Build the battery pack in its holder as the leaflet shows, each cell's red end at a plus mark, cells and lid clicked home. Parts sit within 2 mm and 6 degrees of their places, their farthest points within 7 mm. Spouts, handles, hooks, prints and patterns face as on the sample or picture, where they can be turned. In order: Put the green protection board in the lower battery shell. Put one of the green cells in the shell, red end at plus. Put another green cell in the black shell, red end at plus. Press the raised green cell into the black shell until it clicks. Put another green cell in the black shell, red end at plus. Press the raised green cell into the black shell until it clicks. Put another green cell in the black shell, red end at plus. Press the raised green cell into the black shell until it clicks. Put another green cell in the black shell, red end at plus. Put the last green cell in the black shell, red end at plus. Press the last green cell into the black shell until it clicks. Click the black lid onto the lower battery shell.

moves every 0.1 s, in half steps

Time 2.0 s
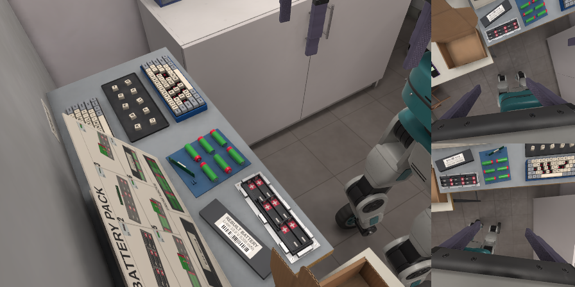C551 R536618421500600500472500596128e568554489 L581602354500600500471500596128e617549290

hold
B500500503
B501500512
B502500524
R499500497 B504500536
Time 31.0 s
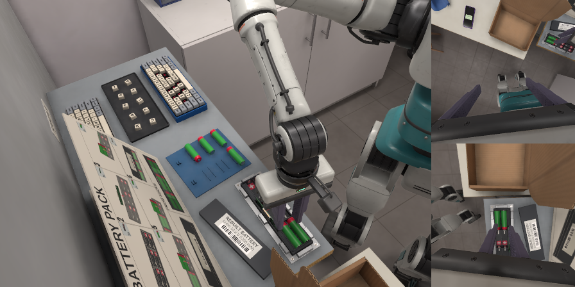C551 R523670335500600500403500474031e508571400 L618602317500600500415500552128e688549294

R444494558500586500500e489508572
R438498563502594501500e492510574
R438500563502598501500
R435500564502600501500
R435500564502600501500
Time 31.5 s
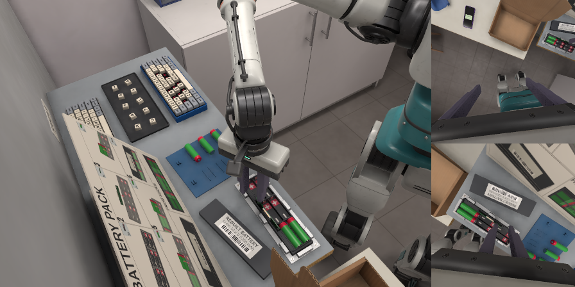C551 R506670353500600500422500562031e506575421 L618602317500600500415500552128e688549294

R437500565502598501500
R437500565502598501500
R435500564502598501500e506552570
R435500564502598501500e507562564
R435500564502598501500
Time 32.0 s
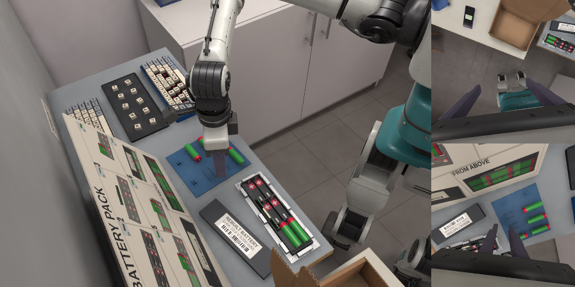C551 R488670371501600499505501600031e508588441 L618602317500600500415500552128e688549294

R435500564502598501500
R437502565502598501500
R442504561502592501500e514606520
R447504555503580502500e514562512
R464504539503554502500e508526507
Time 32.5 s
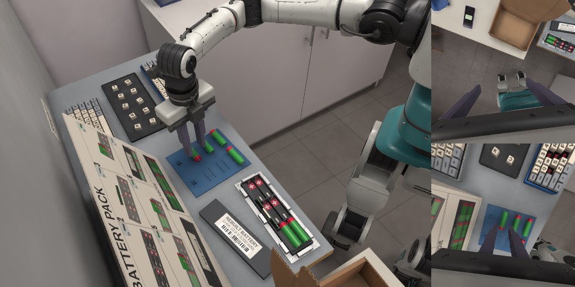C551 R473671387501600499578500563031e511614450 L618603317500600500415500552128e688549294

R481502521503528502500
R490500510501512503500
R496498502
hold
hold
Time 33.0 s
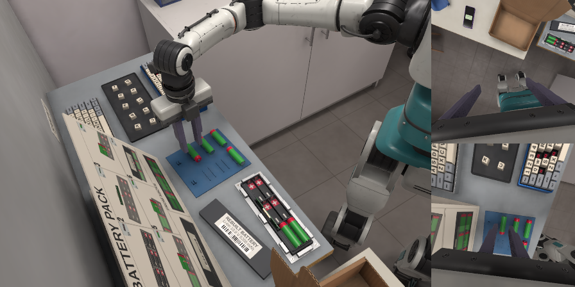C551 R471671388500600499583500556031e512616451 L618602317500600500415500552128e688549294

R500506500
R500514500
R500526500
R500532500502498501500
R500528500
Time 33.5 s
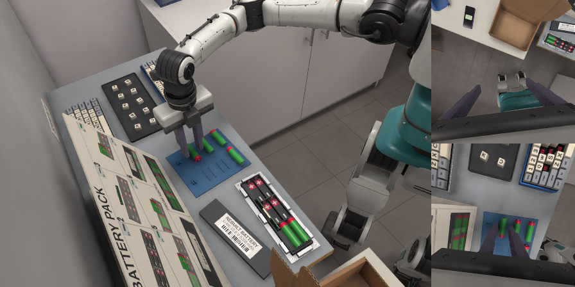C551 R471677389500600500582500557031e513617451 L618602317500600500415500552128e688549294

R498516499500500500480
R498508499
hold
hold
hold
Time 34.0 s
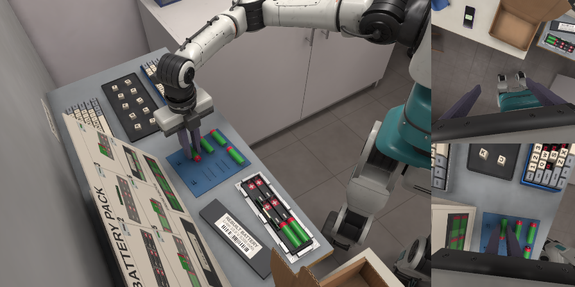C551 R471678388500600500582500557016e513617451 L618602317500600500415500552128e688549294

hold
R502498501
R502492501
R501486498500498500500
R503472495500492500500
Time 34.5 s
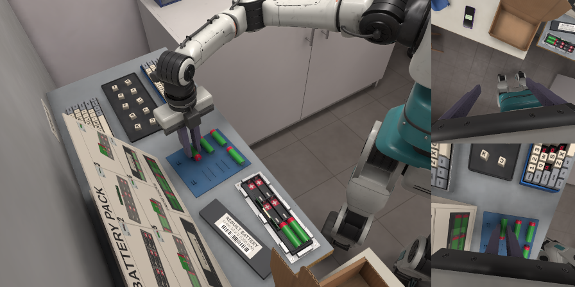C551 R471676388500600500581500558015e513617451 L618602317500600500415500552128e688549294

R510460490499482502500
R525464477498456503500
R539478465500430504500
R546490457500414507500
R550498450499406509500e493470496
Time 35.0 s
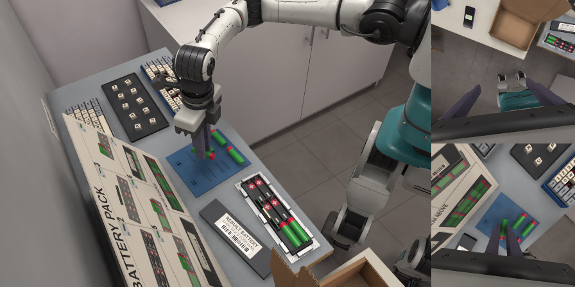C551 R480669379494600498535504594015e511614450 L618602317500600500415500552128e688549294

R552500449500402507500e491456495
R553500452502402508500e488440489
R552500449503402511500
R552500449505402512500
R552500449506402510500
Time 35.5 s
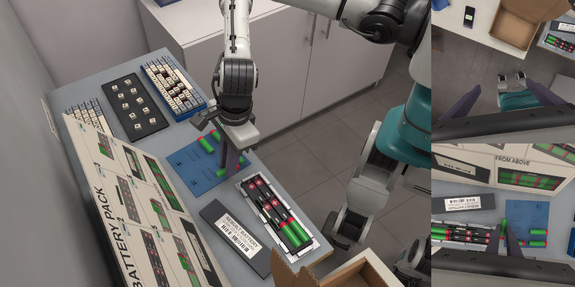C551 R495669366487599494444498583015e508592445 L618602317500600500415500552128e688549294

R552500449507402511500
R551500448508404514500
R552500447510404515500
R553500448513404514500e497456429
R552502449513404514500e500464433
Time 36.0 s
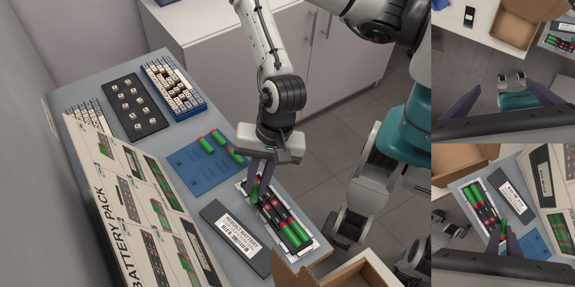C551 R510670351481598491402481503015e507574427 L618602317500600500415500552128e688548294

R548506454513410514500
R542510460511422513500
R528508472507448508500
R515506486504474505500
R506502494501490503500
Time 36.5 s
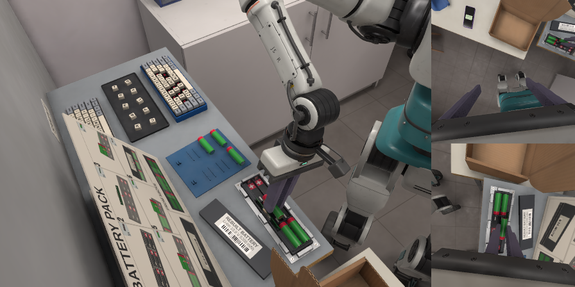C551 R518672343477597488416474452015e509567412 L618602317500600500415500552128e688548294

hold
hold
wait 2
R497500501
hold
hold
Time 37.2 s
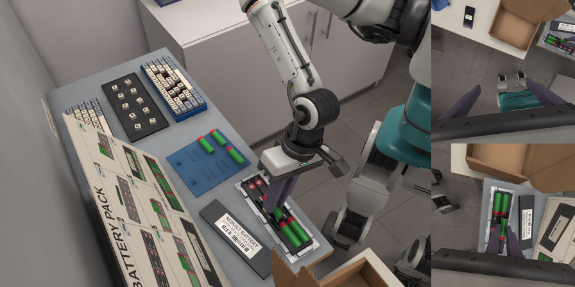C551 R517672343477596487416474453015e509567412 L618602317500600500415500552128e688548294

hold
R500502500
R500508500
R500516500
R500522500
R500518500
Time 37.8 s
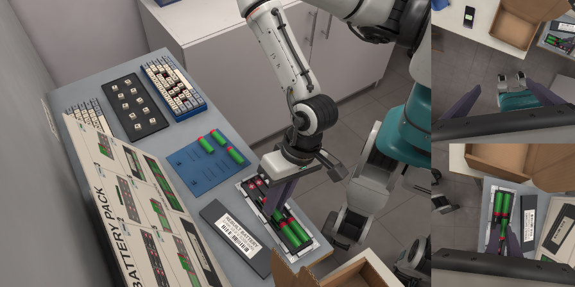C551 R517675343477597487416474452016e508568410 L618602317500600500415500552128e688548294

R500510500
hold
R499504502
hold
hold
R500500500500500500500
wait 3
R500500500500500500510
hold
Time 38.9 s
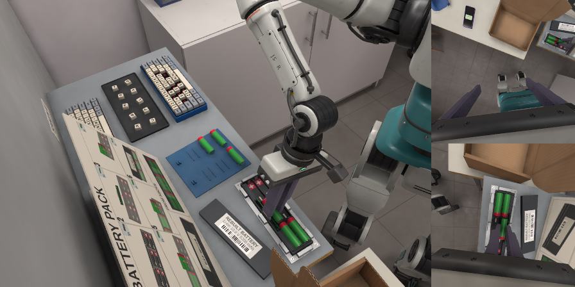C551 R517676343477596487416473453015e508569409 L618602317500600500415500552128e688548294

hold
hold
hold
hold
hold
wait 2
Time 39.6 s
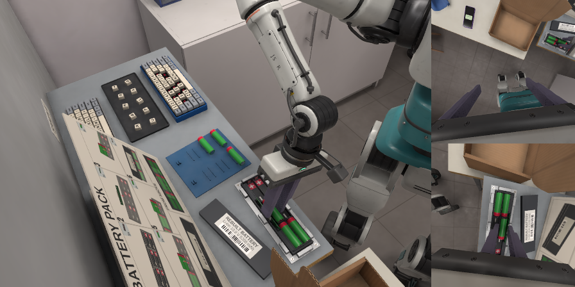C551 R517676343477596487416473453025e508569409 L618602317500600500415500552128e688548294

R499494502501500498500
R501488503502500497500
R502480504504500493500
R507480504511500485500
R511488504514500476500
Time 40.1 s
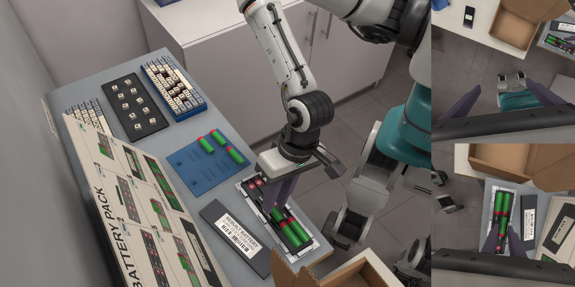C551 R518672344483598491415481452025e508568412 L618602317500600500415500552128e688548294

R510496506515500474488
R509500505512500479500
R507506504508500486500
R504512500
R500518500501500498500
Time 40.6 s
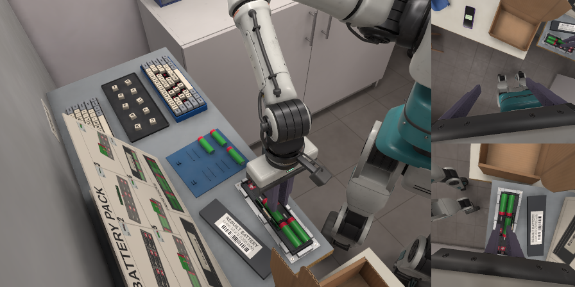C551 R520673345500600500413500451013e507571410 L618602317500600500415500552128e688548294

R500522500
R499524502
R499520502
R497518501
hold
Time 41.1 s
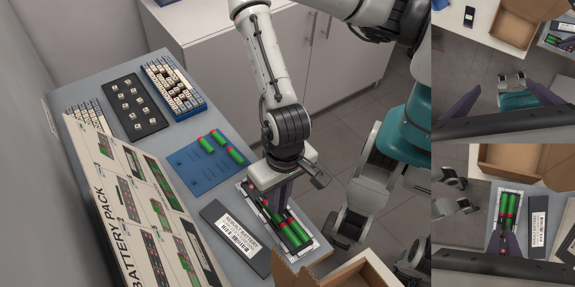C551 R520675345499600500413499451013e507571409 L618602317499600500415500552128e688548294

hold
R499512502
R498504503501500498517
R495488509
R489472519
R477470540500498500500
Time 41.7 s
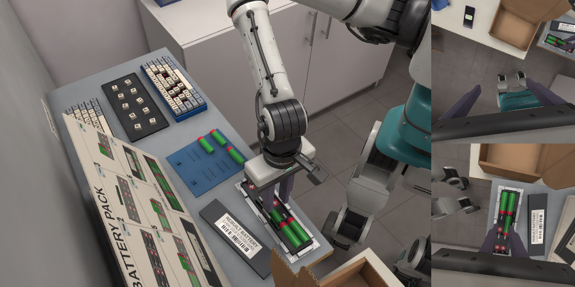C551 R519672347500600500413500451030e507571413 L618602317500600500415500552128e688549294

R464482562500496500500
R455492578500494500500
R454498584502494501500
R459500575502496501500
R466502563502496501500
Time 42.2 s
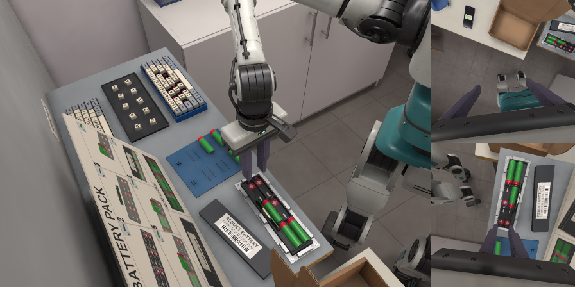C551 R508669367500600499415500447030e508587441 L618602317500600500415500552128e688549293

R467502557502494501500e515646562
R462504561502494501500e530666548
R460506569503496502500e540634535
R472506556e531570522
R484504532e515522513
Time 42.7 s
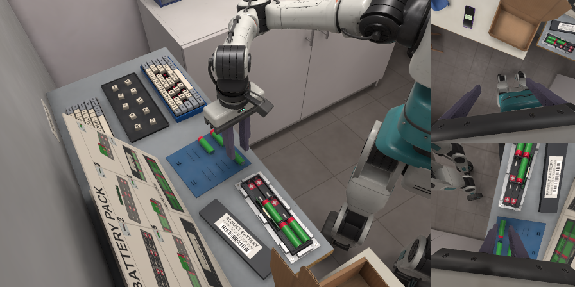C551 R500671382501600499418500443030e516623454 L618602317500600500415500552128e688549293

R492500514e505500507
R497500505e501496503
hold
hold
R498506499
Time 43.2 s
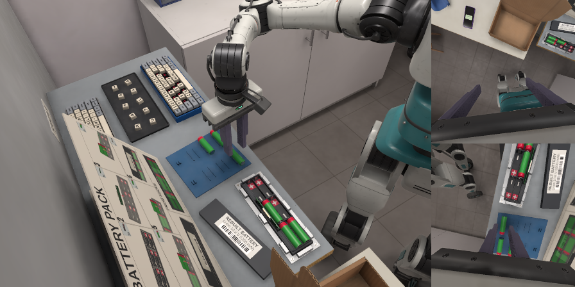C551 R499671384500600500418500443030e517623454 L618602317500600500415500552128e688548293

R498514499e500492507
R499524502e503488511
R500532500e504496509
R500528500e504502505
R500518500
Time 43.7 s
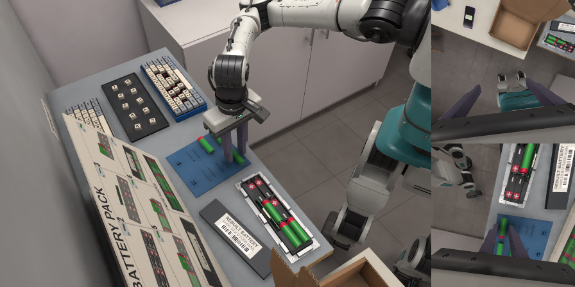C551 R498677384500600500418500443030e517622456 L618602317500600500415500552128e688548294

hold
R500502500
R500500500500500500480
hold
hold
hold
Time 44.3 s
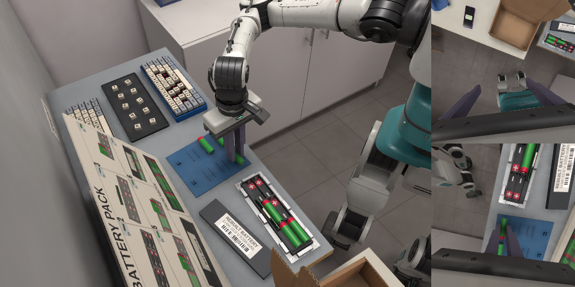C551 R498678384500600500418500443016e517622456 L618602317500600500415500552128e688548293

hold
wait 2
R500494500
R501486498
R504470493499500502500
R510460483498500503500
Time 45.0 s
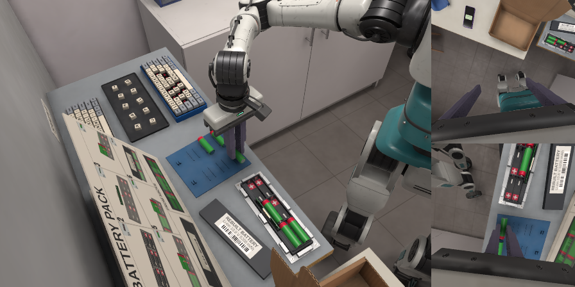C551 R499673383499600500418499443015e517621455 L618602317500600500415500552128e688548293

R525466461496502507500
R538478439494504510500
R547488423491506511500
R551496416490506513500e464354438
R552500414490506513500
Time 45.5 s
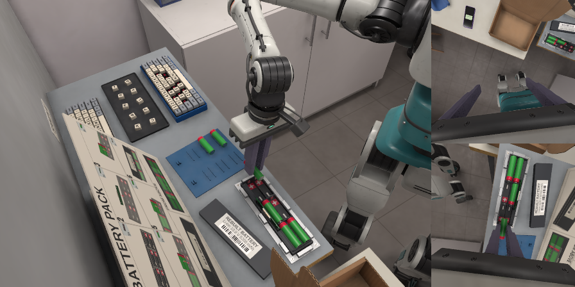C551 R510669365487599495416486448015e508595444 L618602317500600500415500552128e688548294

R554504414489506512500
R551508419487504511500
R546512428490504510500
R533510450493502505500
R518506473495500501500
